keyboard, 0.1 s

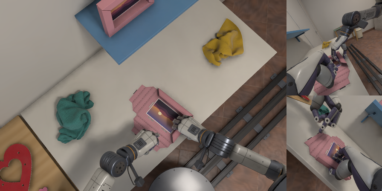R 159 1013 100, -14 98 11, -79 -18 59, 23, tips 16 29 124, 21 67 125, 4 67 125, -13 66 121, -27 65 109. L 53 956 43, 40 91 6, -64 33 -70, 0, tips 21 -44 80, 17 -47 124, 6 -44 74, -10 -40 66, -23 -39 60. Base. Camera 1816, 0 97 24, 100 0 0

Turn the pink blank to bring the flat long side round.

R> d2 w2 q2 x15 L> d1 f1
